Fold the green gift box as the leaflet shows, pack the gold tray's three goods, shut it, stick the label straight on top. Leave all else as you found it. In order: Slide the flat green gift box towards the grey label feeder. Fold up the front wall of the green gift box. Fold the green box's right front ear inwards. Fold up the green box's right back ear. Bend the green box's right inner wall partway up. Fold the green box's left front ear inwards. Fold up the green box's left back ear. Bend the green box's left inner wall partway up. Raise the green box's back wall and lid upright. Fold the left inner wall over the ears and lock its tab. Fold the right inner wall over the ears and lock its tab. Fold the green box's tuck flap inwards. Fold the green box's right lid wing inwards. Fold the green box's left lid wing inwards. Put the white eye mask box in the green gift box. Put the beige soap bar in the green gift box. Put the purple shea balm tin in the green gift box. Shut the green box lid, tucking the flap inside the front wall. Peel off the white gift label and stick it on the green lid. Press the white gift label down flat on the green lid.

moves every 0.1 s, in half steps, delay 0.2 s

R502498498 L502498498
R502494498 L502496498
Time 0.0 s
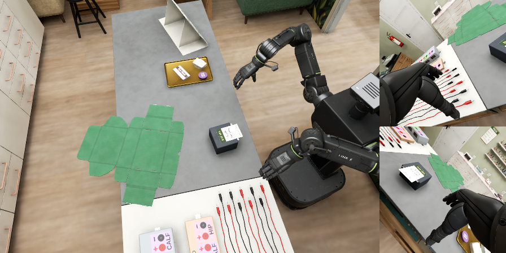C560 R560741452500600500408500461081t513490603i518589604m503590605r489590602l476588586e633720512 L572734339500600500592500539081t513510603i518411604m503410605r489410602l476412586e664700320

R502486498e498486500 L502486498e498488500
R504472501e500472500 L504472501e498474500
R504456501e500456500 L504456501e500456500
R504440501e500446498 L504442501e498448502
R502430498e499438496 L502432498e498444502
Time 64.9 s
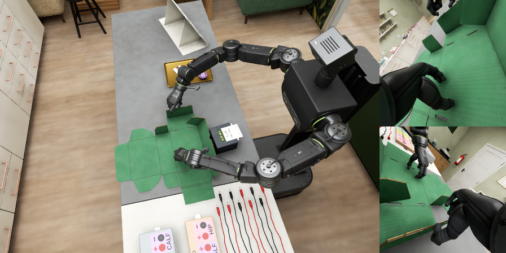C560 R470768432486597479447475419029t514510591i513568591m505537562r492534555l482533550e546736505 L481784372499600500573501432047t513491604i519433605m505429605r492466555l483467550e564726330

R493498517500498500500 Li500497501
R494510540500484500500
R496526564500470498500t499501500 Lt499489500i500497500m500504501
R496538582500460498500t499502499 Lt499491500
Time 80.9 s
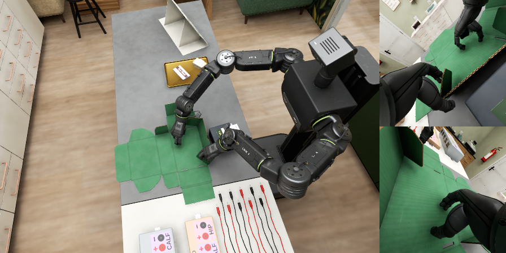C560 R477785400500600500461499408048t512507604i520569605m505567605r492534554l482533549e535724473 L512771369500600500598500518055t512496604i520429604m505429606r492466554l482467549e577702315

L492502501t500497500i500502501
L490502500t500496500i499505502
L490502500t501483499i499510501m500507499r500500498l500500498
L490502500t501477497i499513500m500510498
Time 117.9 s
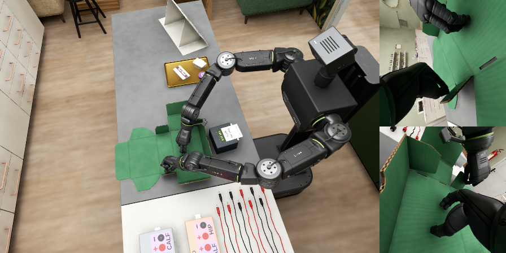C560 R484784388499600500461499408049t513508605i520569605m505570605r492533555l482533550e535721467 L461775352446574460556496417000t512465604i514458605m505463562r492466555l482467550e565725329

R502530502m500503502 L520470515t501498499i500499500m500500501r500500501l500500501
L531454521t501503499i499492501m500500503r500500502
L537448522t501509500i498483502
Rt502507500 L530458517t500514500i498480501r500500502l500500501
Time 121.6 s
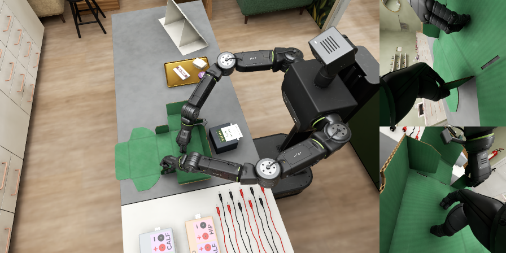C560 R484784388500600500461500408049t513508605i520569605m505570605r492533555l482533550e535721467 L460775353445574462553497415000t513468605i514453606m505463563r492466556l482467550e564727330

Lt503478489i505523488m500500497r500500498l501500498
Lt504469482i506530480r500500497
Lm500500497l501500498
Rt499511500 Lt505471483i506528481m500500497r500500498l500500498
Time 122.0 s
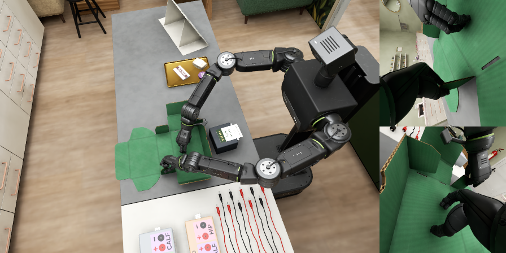C560 R484785388499600500461499408049t513509604i520569605m505570605r492533555l482533550e535722467 L460775353445574463553497415000t512466605i514455606m505463561r492466555l482467549e564727330

Rm500500502 Li506528482r500500498l500500498
L500500500m500500497r500500498l500500498
L504494503503498494500
L512486504506498489500t505472484m500500498r500500498l500499498
L519480505509500481500m500500498r500500498e499478496
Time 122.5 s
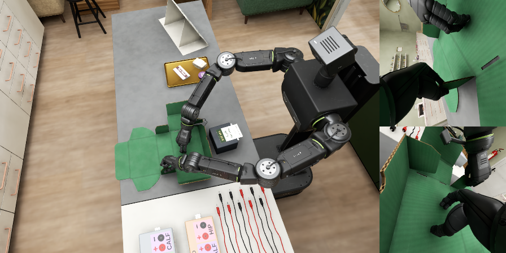C560 R484784388500600500461499408049t513509605i520569605m505570605r492533555l482533550e535721467 L459775353445574463553497415000t512465604i514455605m505463557r492467551l482467546e564727330

Rm499500502 L525476506512500477500
L531476507514500474500m500500498r500499498l500499499
L535478507516500472500
Rt499512499 L541480508516500472500
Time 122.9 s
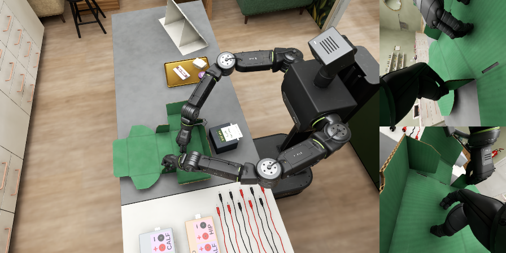C560 R484784388500600500461500408049t513508605i520569605m505570605r492533555l482533550e535722467 L462773354450580466553496415000t512465604i514455605m505463555r492467549l482466544e565724330

L545484509514500474500
L547490509511500479500t507472484m500499499r499499499l500499499
L549498509508500485500
Rt499513499m500500502 L549504509506500489500
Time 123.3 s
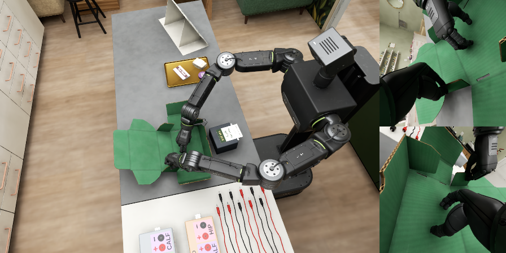C560 R484784388500600500461499408049t513508605i520569605m505570605r492533555l482533550e535722467 L468770355462588472552496415000t510465603i514456605m505463554r492466548l482465543e566722327

L549510509505500491500
L547516509503500490500t509472484r500499500
L545522509503500492500e519496470
L543528509503500492500e518500474
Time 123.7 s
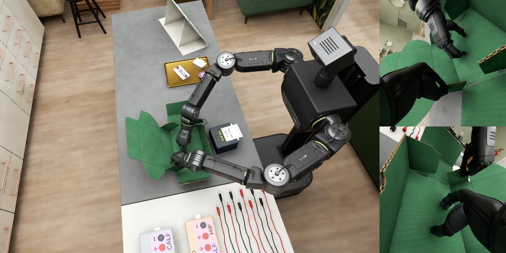C560 R484784388499600499461499408049t513508605i520569605m505570605r492533555l482533550e535722467 L476770357468592476552496415000t509464603i514456605m505462553r491465547l482464543e569721322

Rt499513499 L539534508503500492500t510472485e515502478
L529536506
L517534505
Rt499513499 L508526503t511472484i506527483
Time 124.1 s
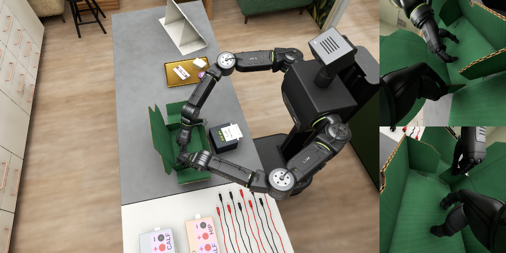C560 R484784388499600499461499408049t513508604i520569605m505570605r492533555l482533550e535722467 L482773358471593477552496415000t509464603i514456605m505462553r491464547l482464543e572720318

L502520500501502496500
Rt499513499
Rm501499501
hold
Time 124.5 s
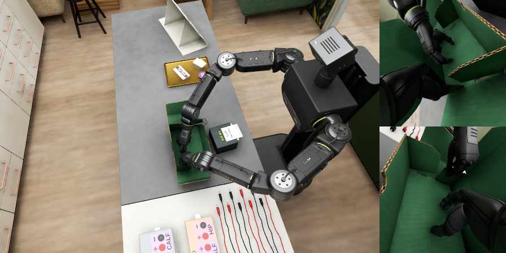C560 R484784388499600499461499408048t512509604i520569605m505570605r492533555l482533550e535722467 L485775358471593478552496415000t510465603i514456605m505462553r491464547l482464543e573721317

hold
R500502500t499513499
R502472500t500511500i500497501m500497501 Lt512471484i506526484
R510434512t500507500i500491500m500491500
R522398530i500492500m500491499e504432551 Lt507472484i506527483
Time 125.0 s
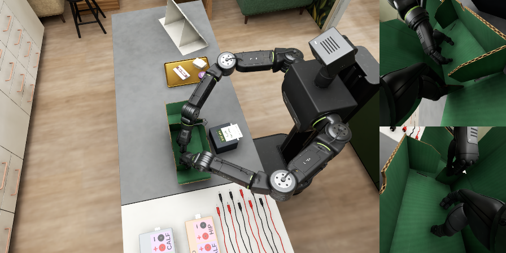C560 R484784389499600500461500408046t512511604i520569605m505571605r492533555l482533550e535722467 L485775358472594478552496415000t510465603i514456605m505462553r491464547l482464543e573721317

R534382556501498504500t501505500i500497500m500497499l500500499e509414572
R539386575505494509500t501500500i500499500m500498500l501500500
R540408599513484520500i500499500m500499500
R535436617522476532500t500505499i500495499m500495499r500501499l500500499
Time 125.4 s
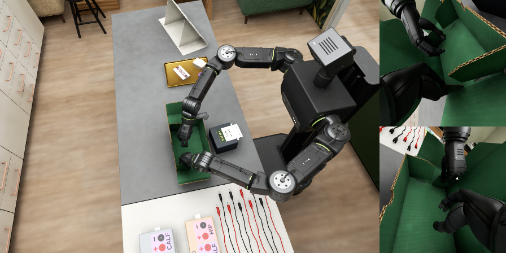C560 R487772392499600500461500408030t512520604i520562605m505562605r492533555l482533550e535713474 L484775358472594479552496415000t509465603i514457604m505462553r491464547l482464543e573721316

R523476613523474534500t499500500i500497500m500497500r500501500l499500500
R510510595522478530500t500504500m500498500l500500499e528482571
R498542564515486519500t500497501r500500501l500500501
R488562539
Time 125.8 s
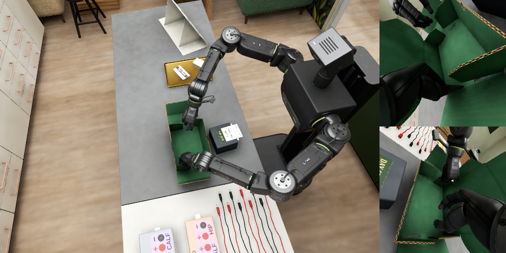C560 R491760408485599507470503404024t513523604i520559605m505559605r492534555l482533550e540703491 L485775359472594479552496415000t509465603i514457604m505462553r491464547l482464543e573721316

R485570520
R484568512t500503500i500498500m500498500
R489550506t500506500i500495500m500496500
Rm500496500
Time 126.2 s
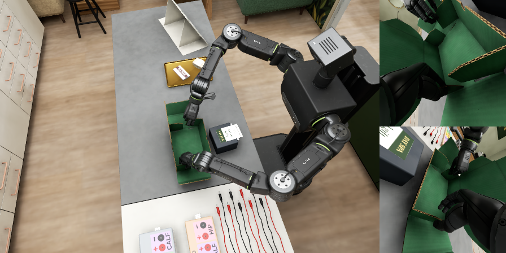C560 R490768417476596512476507403026t513520605i520559605m505559605r492534556l482533550e542705495 L484775359472594479552496415000t509465603i514457604m505462553r491464547l482464543e573721316

Rt500506500i500495500m500496500
Rt500505500i500495500m500496500 Lt509471484i506526484
Rt500505500i500495500m500496500
Rt500505500i500495500m500495500
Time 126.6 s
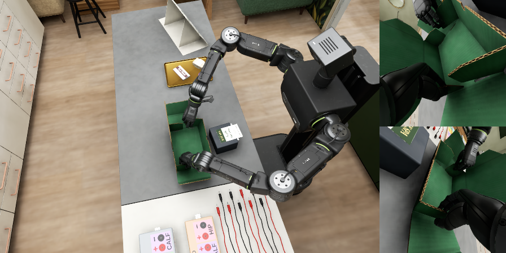C560 R489774418476596513476507403015t513526605i520554605m505555605r492534556l482533550e541708495 L484775359472594479552496415000t509465603i514457604m505462553r491464547l482464543e573721316

Rt500506500i500495500m500495500
Rt500506500i500495500m500495500
Rt500501499i500495500m501500500
Rt500506498i499499499m500498499
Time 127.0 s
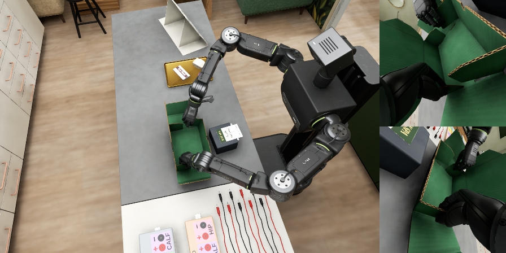C560 R489774418476596513476507403004t513532605i520548605m505549605r492534556l482533550e541708495 L484775359472594479552496415000t509465603i514457604m505462553r491464547l482464543e573721316

Rt501511495i499497498m499495497r500500498l501500498
Rt502517493i498495497m499492496
Rt502516494r500500497
R500500500498500498500l501500498
